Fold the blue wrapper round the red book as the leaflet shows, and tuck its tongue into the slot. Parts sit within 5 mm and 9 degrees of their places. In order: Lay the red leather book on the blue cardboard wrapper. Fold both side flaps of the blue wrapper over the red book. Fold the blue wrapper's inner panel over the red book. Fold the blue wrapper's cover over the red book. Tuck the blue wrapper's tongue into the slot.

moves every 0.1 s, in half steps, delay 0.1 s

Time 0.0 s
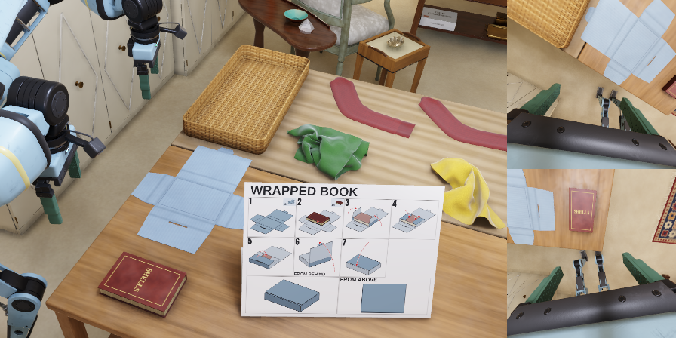C542 R419674418500600501497501400110e394635346 L441684531501600500498500400110e374633571

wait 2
R499500502502502501500
R497502505503504502500
R495502509505508503500
R493502512506512506500
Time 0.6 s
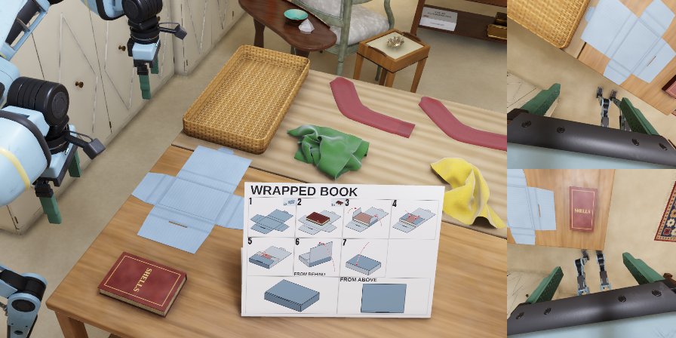C542 R419674418499600503494502400110e394636346 L441684531501600500498500400110e374633571

R491502516508514507500
R488502521509516508500e497496498
R485502522513520510500e495494497
R483500525514524512500e496498495
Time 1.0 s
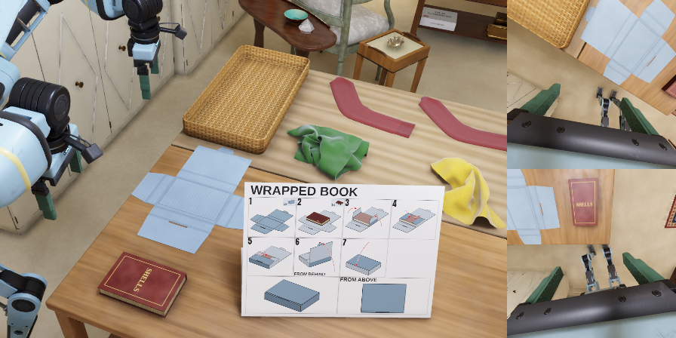C542 R417675422495599509483508402110e394636346 L441684531501600500498500400110e374633571

R481500528514526515500e499502497
R481498533515530518500e501502498
R482496536516534521500e499500497
R481494537517538523500e499502497
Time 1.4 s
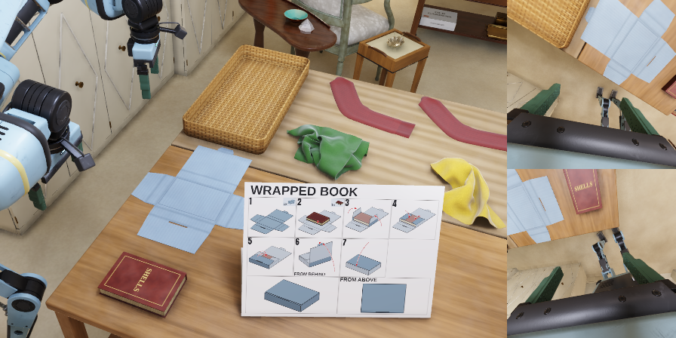C542 R413674429486597522461516409110e394635345 L441684531501600500498500400110e374633571

R480490539516540528500e498502496
R479484541517542531500e499502497
R480480544515546534500e499502495
R481478545515548538500e499502495
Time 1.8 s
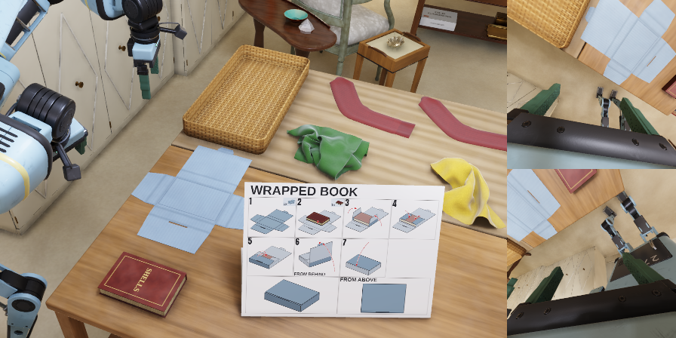C542 R409672438476588540432514428110e394636345 L441684531501600500498500400110e374633571

R483476546515550543500e497502494
R488470546515552546500e497502494
R492466546514554552500e497502494
R497462545512554555500
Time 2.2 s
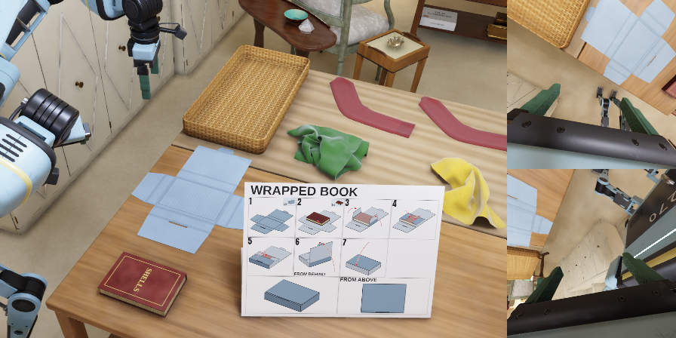C542 R405666448468573560408493461110e393636344 L441684531501600500498500400110e374633571

R503458543512556560500
R510456543511556566500
R518456538510556570500
R526454536511556573500
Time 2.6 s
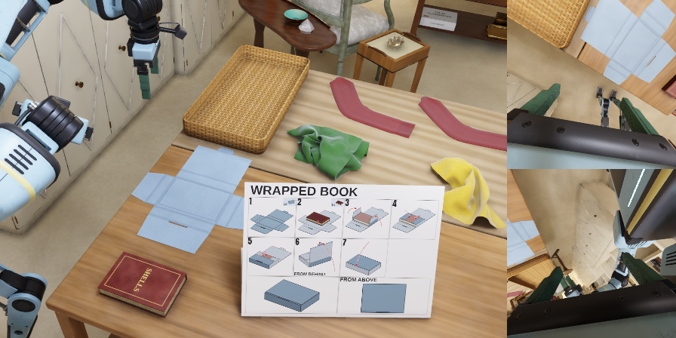C542 R407657457468552580413450498110e393636343 L441684531501600500498500400110e374633571

R533454531511554578500
R541456526511552582500
R549458519511552585500
R557462514511550585500
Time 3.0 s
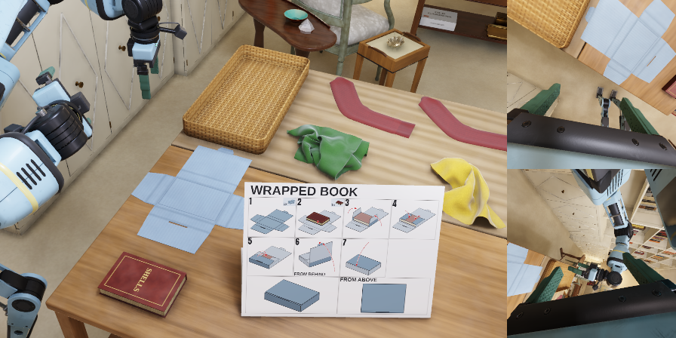C542 R415647463480528594461410518110e393637342 L441684531501600500498500400110e374633571

R564470509512548588500
R570476503514548591500
R572482495516548592500
R576490488519546592500
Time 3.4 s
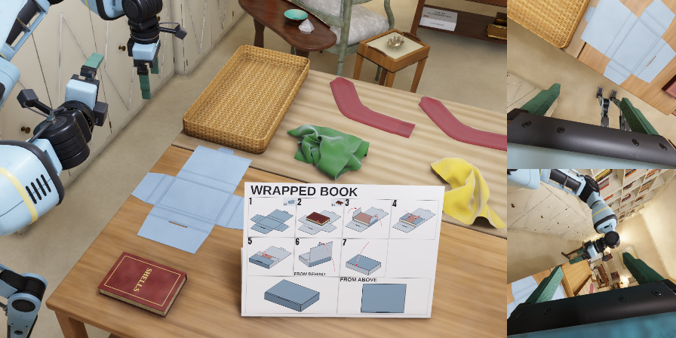C542 R429640465503511599533406509110e392636342 L441684531501600500498500400110e374633571

R577498482522546591500
R578508476523546589500
R575520474521546579500
R571538472518548568500
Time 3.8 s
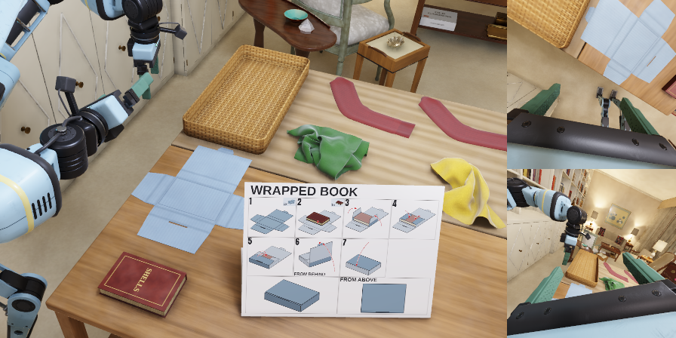C542 R446641460532506594582449475110e391636341 L441684531501600500498500400110e374633571

R565556468511550562500
R554570462506548559500e508514498
R540582458501546558500e508516498
R526594455498544559500e507514500
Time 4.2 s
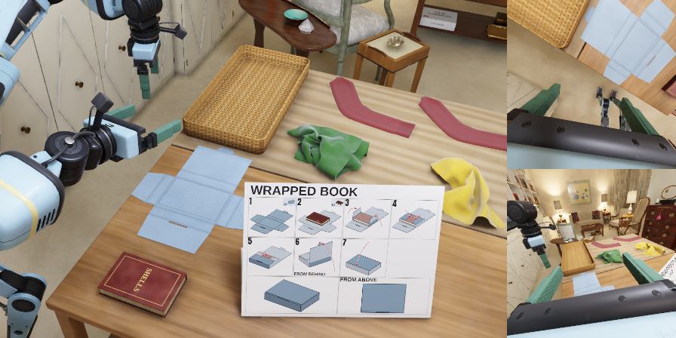C542 R459654452559520578581492441110e393639340 L441684531501600500498500400110e374633571

R512600451494542559500e504508500
R496600451490538557500e504508500
R480600450487536555500e504508500
R469596450484532553500e504508500
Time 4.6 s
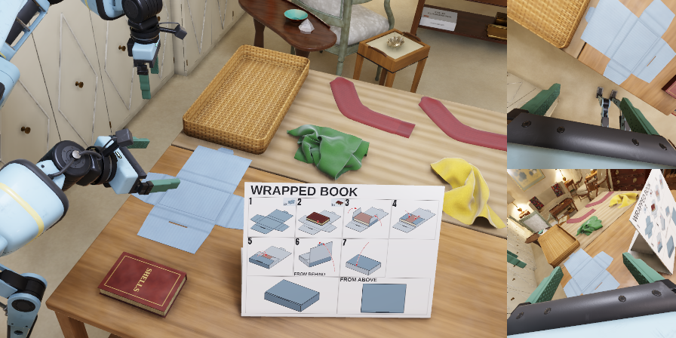C542 R460676442564551557556520420110e394642340 L441684531501600500498500400110e374633571

R459588451483530550500e504508500
R451582453482526547500e504508500
R444572454480524546500e505506503
R440564456480520544500e505506503
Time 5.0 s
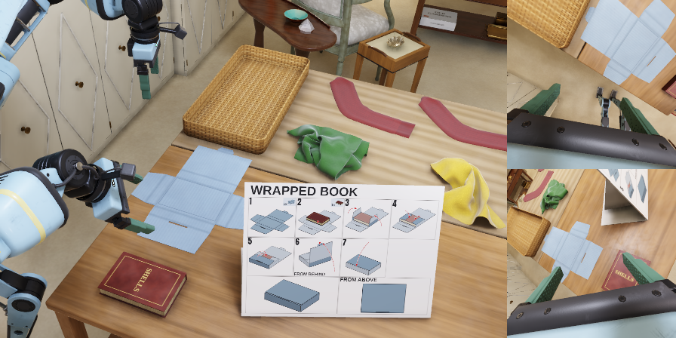C542 R450695431550578537528525407110e395644339 L441684531501600500498500400110e374633571

R438554460480518539500e505508503
R438546460479516536500
R440536463481512533500
R444528468483510529500
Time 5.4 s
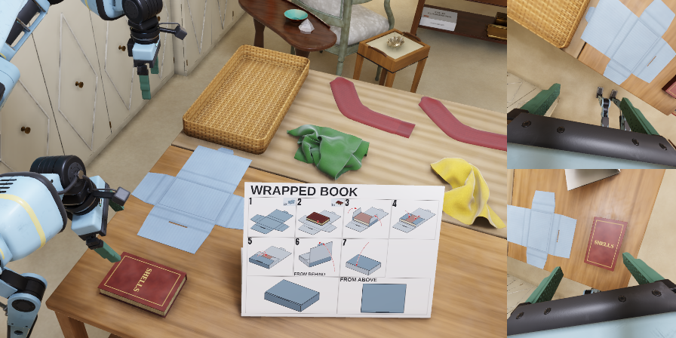C542 R437706422528594518509517402110e395645339 L441684531501600500498500400110e374633571

R448524470484508528500
R453518473486506524500e504510500
R460512477488506521500e504510500
R468508479488504516500e503506502
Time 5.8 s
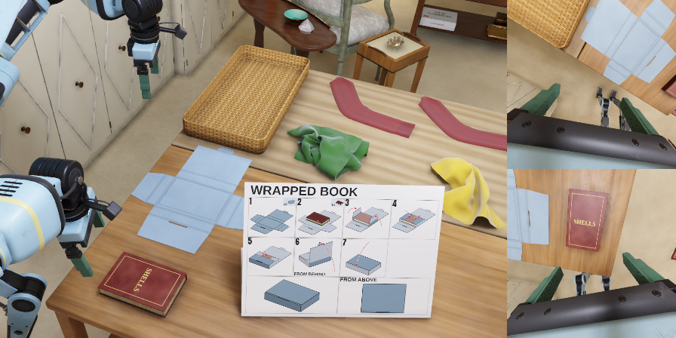C542 R425711416510599507501507400110e396646339 L441684531501600500498500400110e374633571

R472506484490502513500
R478504490494502510500
R488502493496502507500
R496502495
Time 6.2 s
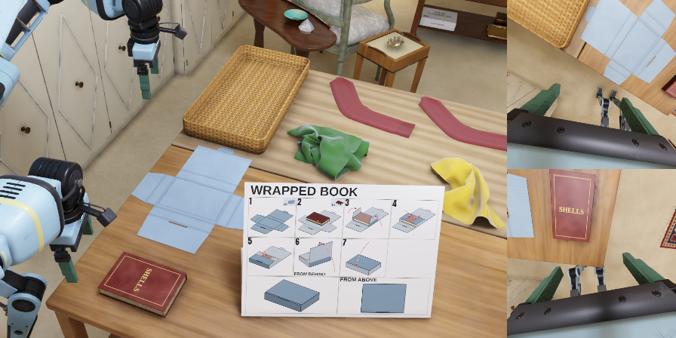C542 R420712413501600501498501400110e396647339 L441684531501600500498500400110e374633571

hold
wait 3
L499500502
L498498508500498500500
L497496514499494497500
